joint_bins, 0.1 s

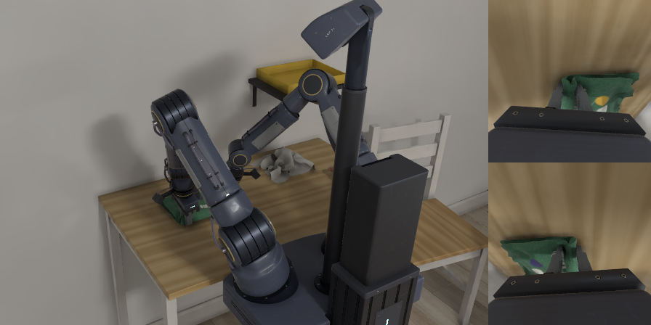R joints -21 53 9 98 -46 28 -24, 486 48 19, 23 20 -95, -97 5 -22, 25. L joints -3 38 -2 109 -28 22 -65, 488 163 18, 23 -14 -96, 97 2 22, 24. Torso joints 436. Base. Camera -839 767 985, 75 -46 -47, -52 -86 2

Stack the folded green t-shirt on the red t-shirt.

127 128 127 128 127 127 129 46 130 128 129 128 128 125 127 45 128 128 128 128
